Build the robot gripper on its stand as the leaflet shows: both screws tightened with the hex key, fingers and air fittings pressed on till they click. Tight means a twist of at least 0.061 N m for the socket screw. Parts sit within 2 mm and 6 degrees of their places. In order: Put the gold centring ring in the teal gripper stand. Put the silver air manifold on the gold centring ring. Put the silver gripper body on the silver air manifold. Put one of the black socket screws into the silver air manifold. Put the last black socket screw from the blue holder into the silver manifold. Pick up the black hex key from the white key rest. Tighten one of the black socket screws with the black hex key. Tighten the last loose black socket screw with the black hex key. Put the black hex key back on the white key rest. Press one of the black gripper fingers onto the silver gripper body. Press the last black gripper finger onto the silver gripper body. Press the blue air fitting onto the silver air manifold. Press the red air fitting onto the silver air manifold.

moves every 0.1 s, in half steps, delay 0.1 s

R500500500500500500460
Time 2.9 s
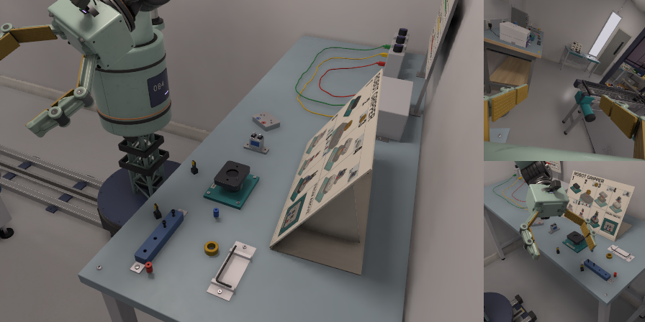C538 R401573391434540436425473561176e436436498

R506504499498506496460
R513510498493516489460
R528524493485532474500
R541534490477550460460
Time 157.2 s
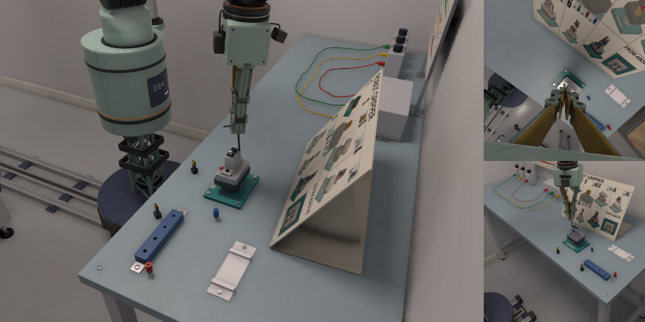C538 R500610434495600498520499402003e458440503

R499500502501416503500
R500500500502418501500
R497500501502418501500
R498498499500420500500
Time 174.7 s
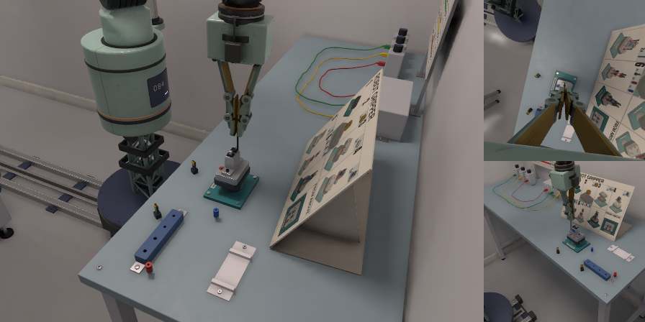C538 R500611434499600495597500475003e457439504

hold
R500504500500504500500
R500504500500532500500
R500502500500560500500
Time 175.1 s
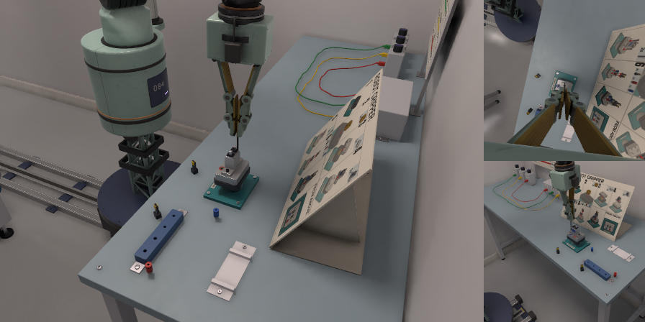C538 R500611434499600495596500474003e457439504

R502502501500576500500
R502502501498578499500
R500504500498580499500
R501504498500582500500
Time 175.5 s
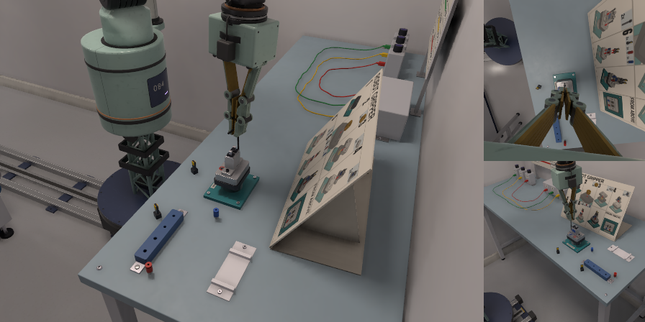C538 R500611434496600496572500431003e458440503

R501502498500584500500
R501502498498584499500
R500504500498584499500
R500504500498586499500
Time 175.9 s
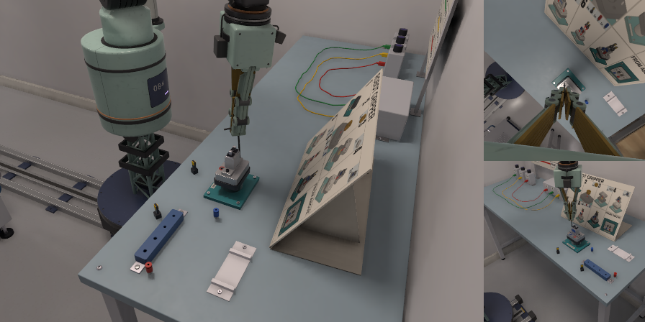C538 R500611434494600499520500402003e459441502

R500504500500588500500
R500504500500590500500
R498504499500578500500
R499504497500552500500
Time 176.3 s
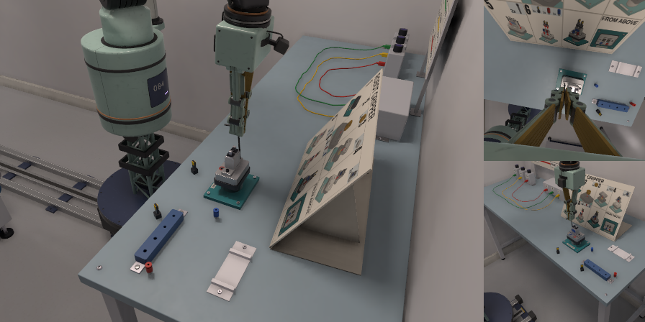C538 R500611434495600503457500410003e459442500

R499500497497524501500
R499492497497502501500
R499490502497474501500
R499492502500442500500
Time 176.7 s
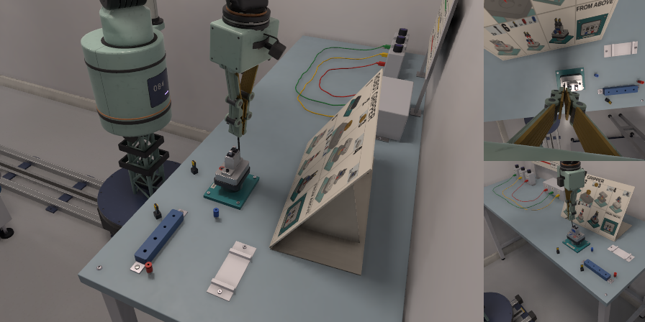C538 R500611434495600503438500422003e458442500

R502498501500420500500
R501500498502414501500
R500500500500414500500
R500502500500416500500
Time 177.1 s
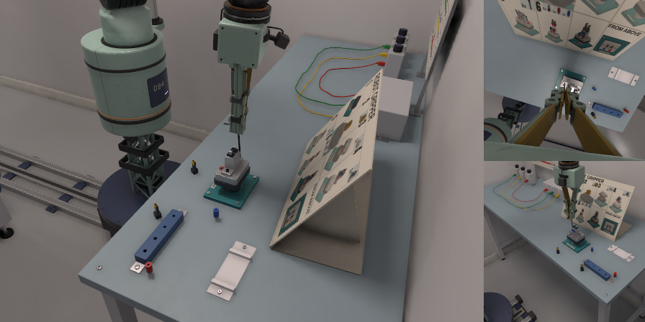C538 R500609434494600500485500401003e458441502

R499500502500418500500
R499500502500418500500
R499500502500418500500
R500498500500420500500
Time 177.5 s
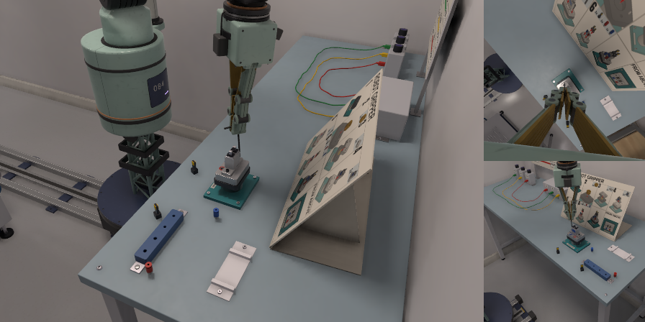C538 R500610434495600497545500411003e458440503

R500500500500422500500
R500500500500422500500
R500500500500422500500
R500500500500422500500
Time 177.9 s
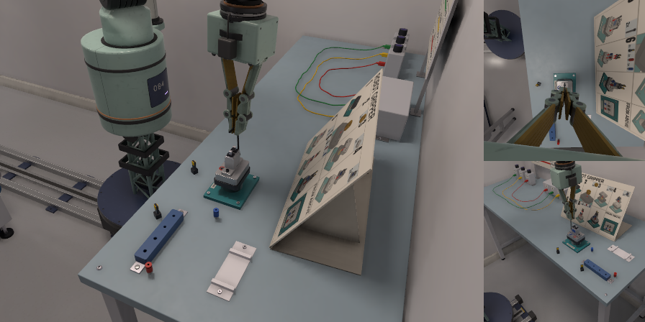C538 R500610434497600495587500451003e457439504

R500500500500424500500
R500500500500424500500
R500500500500426500500
R498500499500426500500
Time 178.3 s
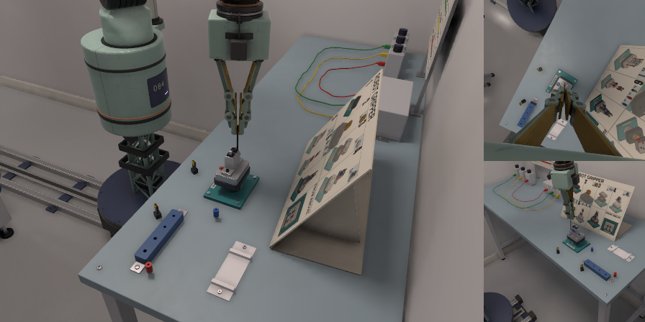C538 R500610434500600494600500506003e456438505

R498500499501426498500
R498500499501426498500
R500500500500426500500
R500500500500426500500
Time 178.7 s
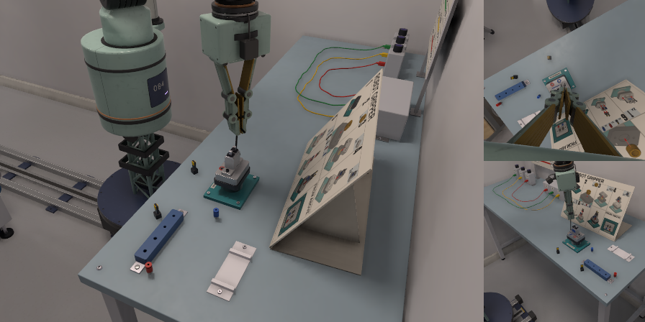C538 R500610434504600495582499557003e454438504

R500500500500426500500
R500502500500426500500
R500502500500426500500
R500500500500424500500
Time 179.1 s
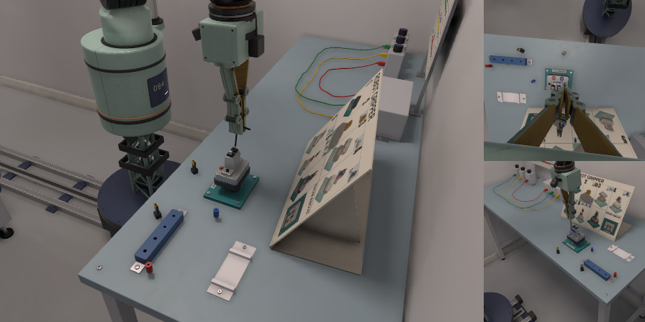C538 R500610434505600498540500592003e453438503

R498498499500424500500
R498500499500422500500
R500500500500422500500
R501500498500418500500
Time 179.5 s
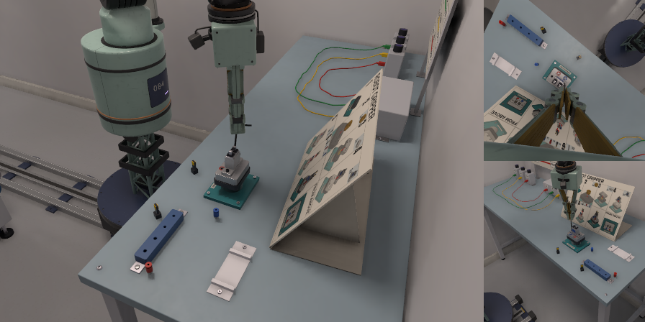C538 R500610434506600501485500599003e453439502

R501500498500418500500
R500502500500416500500
R500500500500416500500
R500500500500416500500
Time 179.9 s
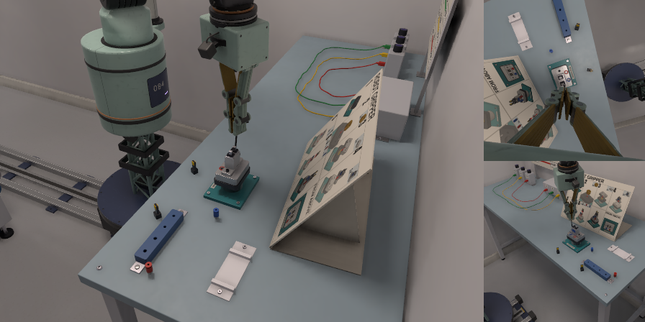C538 R500610434504600504431500572003e454440500

R500502500500414500500
R501502498499416502500
R500500500499444502500
hold
